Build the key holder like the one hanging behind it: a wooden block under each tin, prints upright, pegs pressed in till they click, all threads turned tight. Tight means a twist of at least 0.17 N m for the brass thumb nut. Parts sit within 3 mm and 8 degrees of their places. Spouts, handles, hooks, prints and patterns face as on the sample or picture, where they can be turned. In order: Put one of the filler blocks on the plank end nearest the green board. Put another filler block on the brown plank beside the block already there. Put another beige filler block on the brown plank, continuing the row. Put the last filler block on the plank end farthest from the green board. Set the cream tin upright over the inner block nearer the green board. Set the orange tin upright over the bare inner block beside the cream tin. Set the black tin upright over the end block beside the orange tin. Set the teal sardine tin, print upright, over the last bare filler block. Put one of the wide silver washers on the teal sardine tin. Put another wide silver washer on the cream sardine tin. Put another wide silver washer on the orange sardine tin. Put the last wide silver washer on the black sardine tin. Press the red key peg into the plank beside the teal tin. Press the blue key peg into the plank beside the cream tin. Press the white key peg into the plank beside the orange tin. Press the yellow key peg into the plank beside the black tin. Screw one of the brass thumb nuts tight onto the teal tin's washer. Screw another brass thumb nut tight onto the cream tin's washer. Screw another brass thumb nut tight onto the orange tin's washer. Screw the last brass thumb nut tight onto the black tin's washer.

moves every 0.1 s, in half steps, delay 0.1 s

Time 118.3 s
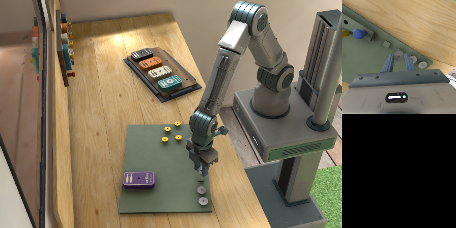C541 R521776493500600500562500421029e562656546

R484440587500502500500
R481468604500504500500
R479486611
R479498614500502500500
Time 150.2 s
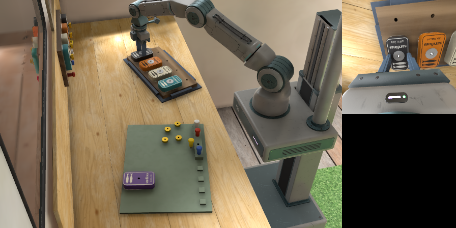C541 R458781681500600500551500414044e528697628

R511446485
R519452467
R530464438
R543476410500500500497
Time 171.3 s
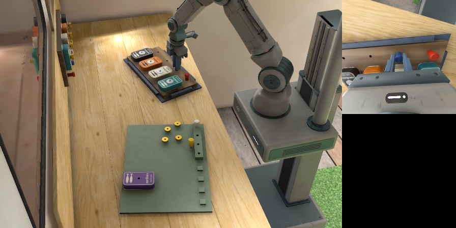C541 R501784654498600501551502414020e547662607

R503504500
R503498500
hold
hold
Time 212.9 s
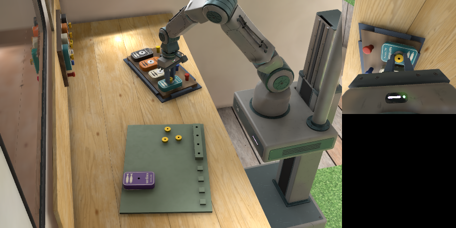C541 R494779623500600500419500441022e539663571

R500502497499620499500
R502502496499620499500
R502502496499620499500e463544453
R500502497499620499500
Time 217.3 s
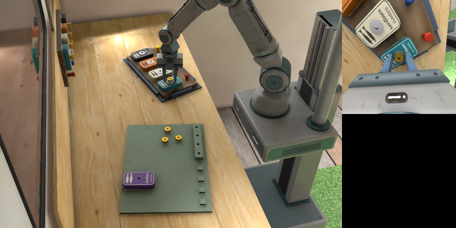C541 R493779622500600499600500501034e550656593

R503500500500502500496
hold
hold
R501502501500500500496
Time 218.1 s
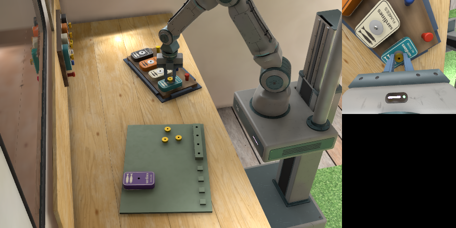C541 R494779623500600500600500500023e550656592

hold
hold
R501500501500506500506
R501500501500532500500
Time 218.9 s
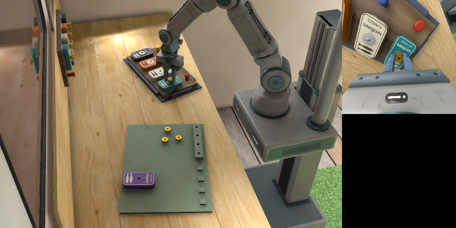C541 R494779623500600500582500443022e548657587

R501502499499620499500
R501502499499620499500e467522457
R501502499499620499500
R501502499499620499500
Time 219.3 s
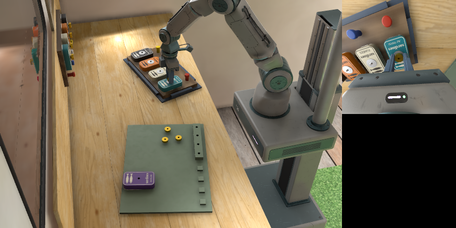C541 R494779623500600500512500401022e544659580

R501502499499620499500
R501502499499620499500e464528454
R501502499499620499500
R503502497499620499500
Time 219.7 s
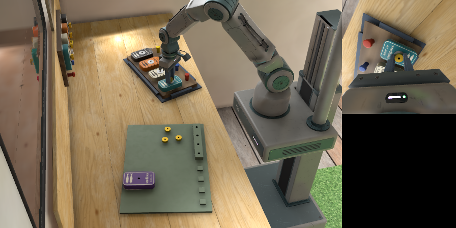C541 R494779623500600500433500426022e540662572

R502502496499620499500
R502502496499620499500e461540451
R502502496499620499500
R502502496499620499500
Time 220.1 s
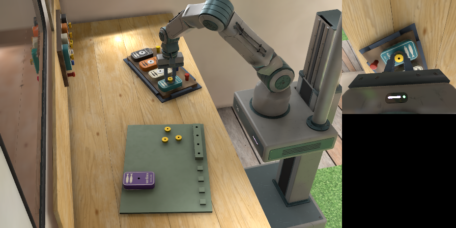C541 R494779623500600500400500501022e535667564

R502502496499620499500
R502502496499620499500e463552453
R500502497499620499500
R500502497497622497500
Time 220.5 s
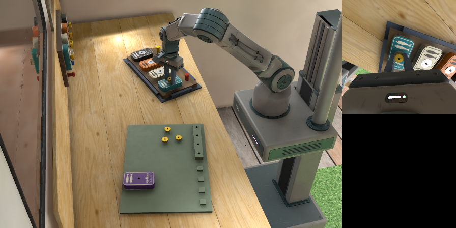C541 R494779623499600501435499576022e530674556

R499502496497618497500
R499502496499602499500e470550467
R499502496500580500500
R499502496499546501500
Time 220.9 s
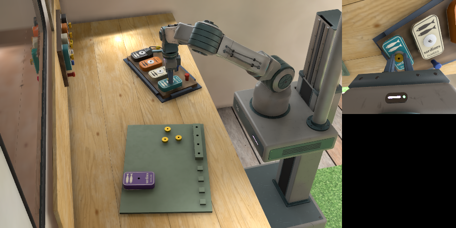C541 R494779623500600501501499600022e526682550

R499502496499516501512
hold
hold
hold
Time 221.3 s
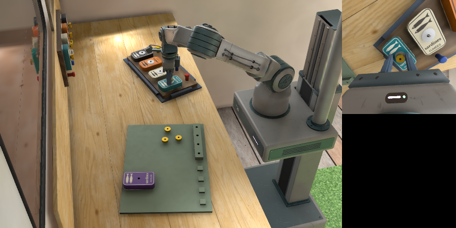C541 R493779622500600500508500600034e526682549

R506502503500494500500
R504502502500468500500
R504502502500436500500e501492513
R503500503499406501500
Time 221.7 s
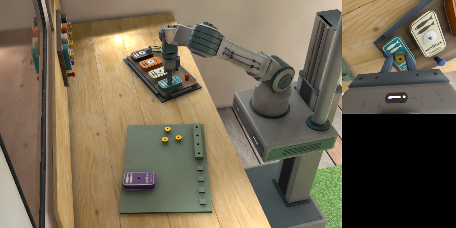C541 R493779623500600500486500599034e527680551

R501500501500388503500
R501500501500380503500e514474530
R503500500501380501500
R503502500501380501500
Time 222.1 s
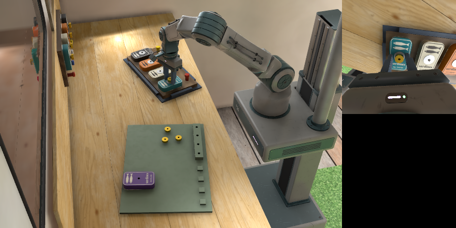C541 R493779623500600500419500558034e531673558

R503500500501380501500
R504500502500380503500
R503500500500380503500e510482534
R501500501501380501500
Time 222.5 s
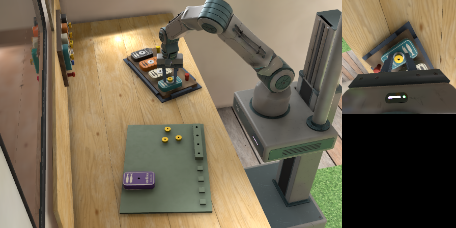C541 R494779623499600500403499478034e537666566

R501500501501380501500
R501500501500378500500
R504500502500380500500
R503502500501380501500
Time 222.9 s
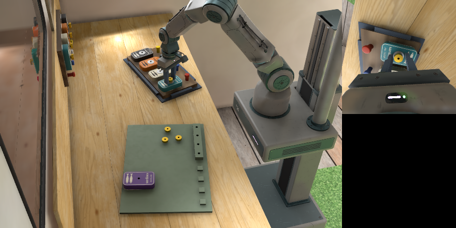C541 R493779623500600500453500412034e541661575

R504502502501380501500e506496530
R504500502500380500500
R501500501500380500500
R501500501499380501500
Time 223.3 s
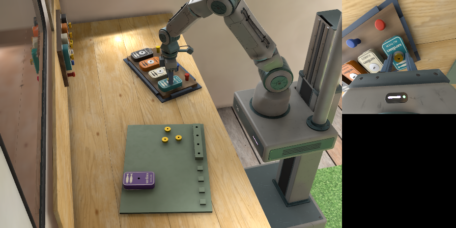C541 R493779623500600500535500406034e545658582

R503500500500380503500
R503500500501380501500
R503502500501382501500e497504524
R501502501500398500500
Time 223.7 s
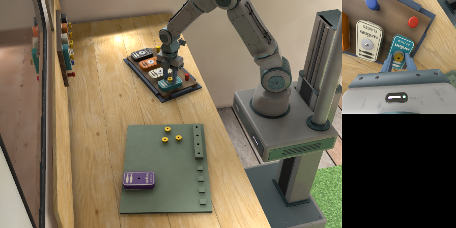C541 R494779622500600500593500464034e548657589

R501502501500422500500
R503500500500456500500
R503500500500482500500
hold
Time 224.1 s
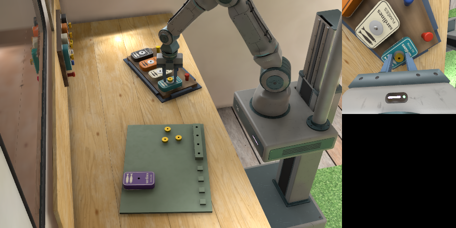C541 R493779622500600500600500501034e550656592

hold
R501502501500502500496
hold
hold
R504502502499500501496
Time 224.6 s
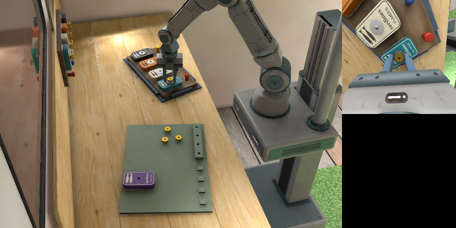C541 R493779623500600500600500500030e549656592

hold
R503500500500500500496
hold
R501500499500500500496
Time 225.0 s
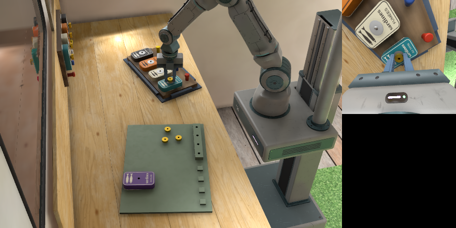C541 R494779623500600500600500500023e550656592

hold
R501500499500500500496
R501500499500506500500
R501500499500532500500
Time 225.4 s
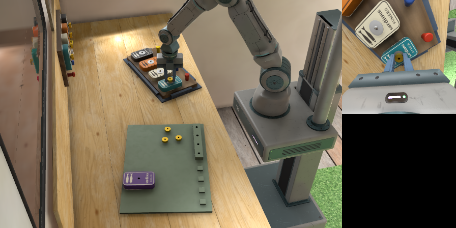C541 R494779623500600500600500499022e549656592

R501500499500566500500
R501500499500594500500
R501500499500612500500e471516465
R501500499500620500500
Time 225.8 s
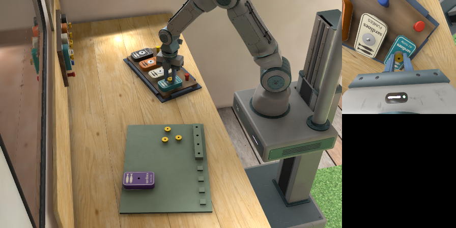C541 R494779623500600500583500444022e548657587

R501500499500622500500
R501500499500620500500e465520459
R501502499500620500500
R500502497499620499500
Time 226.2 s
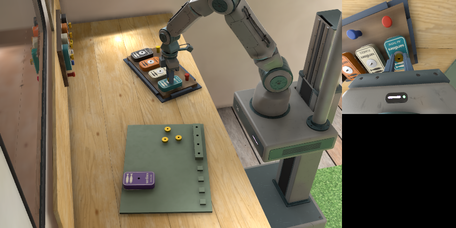C541 R494779623500600500512500401022e544659580

R500502497499620499500
R500502497499620499500e464530454
R500502497500622500500
R500502497500622500500
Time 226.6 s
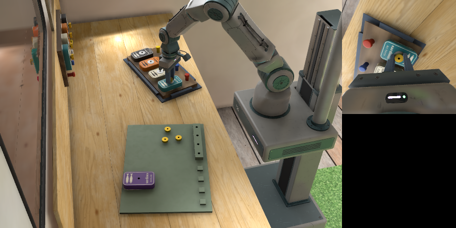C541 R494779623500600500433500426022e540662572

R500502497499620499500e463536453
R500502497499620499500
R500502497499620499500
R500502497499620499500e464546451
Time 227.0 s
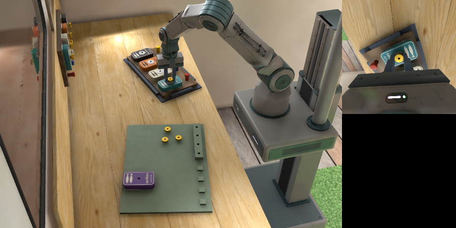C541 R494779623500600500400500501022e535667564

R500502497499620499500
R500502497499620499500
R500502497499620499500e464552454
R500502497499622499500
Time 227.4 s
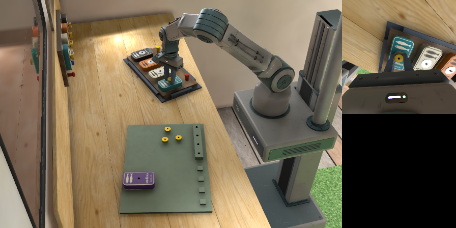C541 R494779623500600500434500575022e530675556

R500502497499618499500
R502502496499602499500
R503502497499582499500e476544473
R504502496499550499506
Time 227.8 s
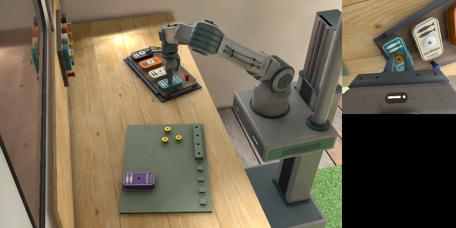C541 R493779623499600501499499600024e526682550

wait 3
R506502495497500500500
hold
hold
R506502495497520500500
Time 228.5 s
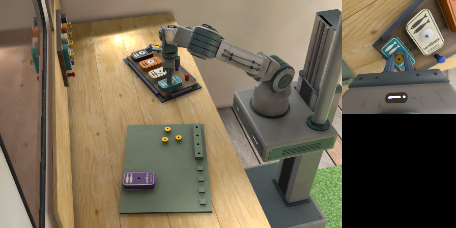C541 R493779623499600501508499600024e526683549

R506502495496542498500
R504502496497550497500
R503504494499544499500
R503504494499528499500
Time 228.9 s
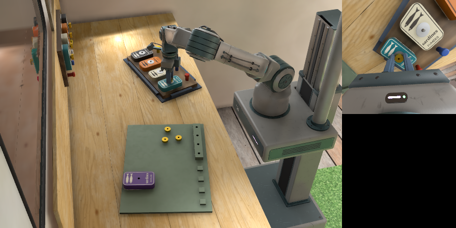C541 R493779623500600501534499594023e524686547

R503504494497510500506
hold
hold
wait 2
R503504494497520500500
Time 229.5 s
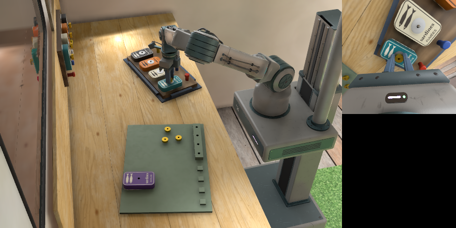C541 R493779623500600501542499591022e524686547

R503504494497542500500e486528488
R503504494497550500500
R503504494497546500500
R500504494497530500500
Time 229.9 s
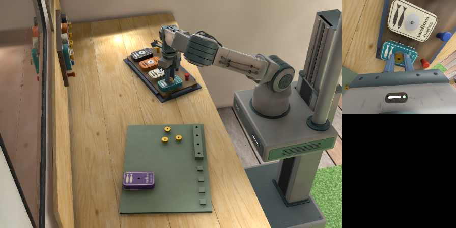C541 R494779623500600501563500577024e523689545

R500504494499514499506
hold
hold
hold
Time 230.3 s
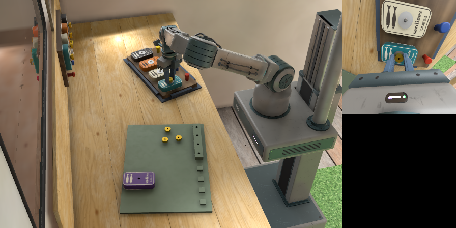C541 R494779623500600501571499571024e523690545

hold
R500504494499500501513
hold
R506502500
hold
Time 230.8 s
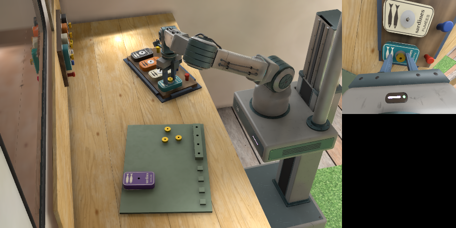C541 R493779622500600500571500571037e523690545

hold
hold
R503480503
R503460500
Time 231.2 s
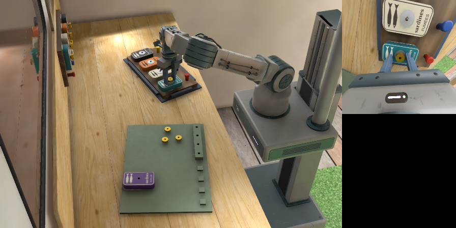C541 R494779622500600500571500571037e523689545

R502454490
R503464476500496500500e514496477
R500476449500478500500e523496460
R499486428500458500500e535490449
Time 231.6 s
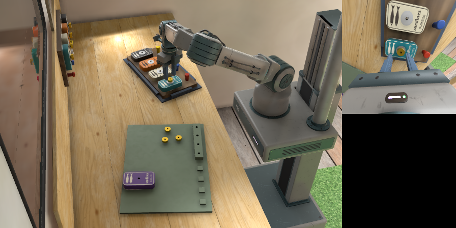C541 R493770619500600500569500572037e528685540

R498492418500432500500e545480451
R500496422500414500500e546474464
R499500428499406501500e545470475
R499500431499404501500e542472484
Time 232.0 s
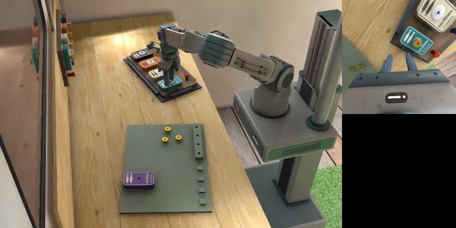C541 R493769603500600500526500597037e539678533

R500500435500404503500e539474489
R500500438501402501500
R499500439500404500500
R499500439499404501500
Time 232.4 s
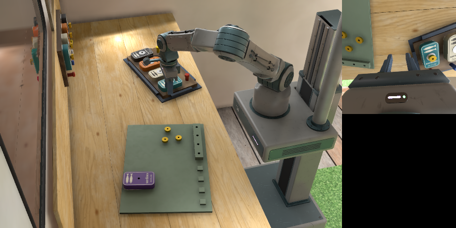C541 R492769590500600500458499591037e549670531

R499500439499404501500
R502500439499404501500
R500500438500404500500e515486505
R499500439500404503500e511490503
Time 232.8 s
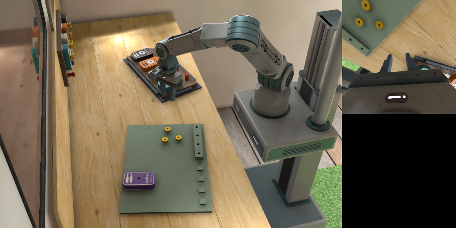C541 R492769577500600500410500544037e557663534

R498502435500402503500
R501504432499404501500
R499510428500404500500
R499518428500410500500
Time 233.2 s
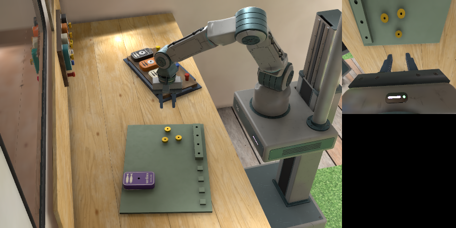C541 R491769563500600500403500477037e562659537

R500526446500434500500
R500530467499464501500
R502522487
hold
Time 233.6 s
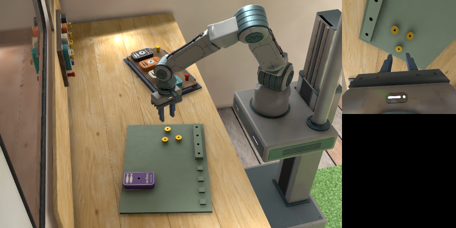C541 R491775553500600500420500441037e560660537

R503502500500500500500
hold
R501500501
hold
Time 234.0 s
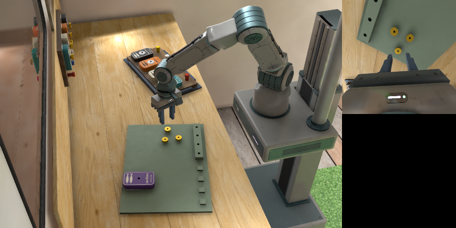C541 R491775553500600500420500440037e560660537

hold
hold
R503522506
R504542510
R502560509
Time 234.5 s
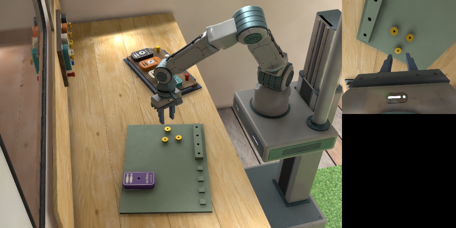C541 R491778554500600500420500440037e558662536

R503564503e451544479
R504554502e457540479
R503538500
R501518501
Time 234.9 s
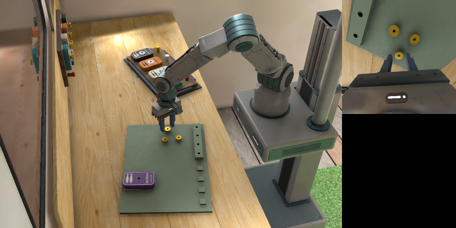C541 R491789555500600500420500440037e552667534

hold
hold
R503500500500500500496
hold
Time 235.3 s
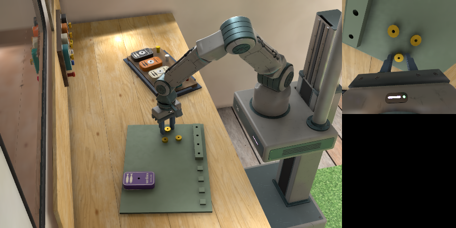C541 R491790555500600500420500441037e551667534

R501500501500500500496
hold
R501500501500500503496
hold
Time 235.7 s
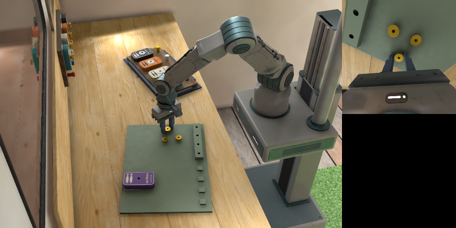C541 R491790555500600500420500441025e551667534

R503500500500500500496
hold
R503502500500500500496
hold
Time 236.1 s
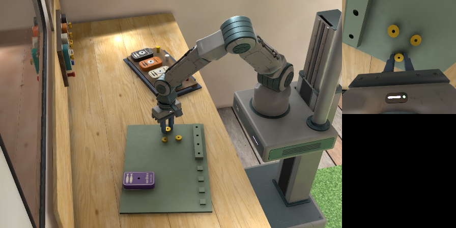C541 R491790555500600500420500441024e551667534

hold
R503480500500500500509
R503456503
R501426510500496500500
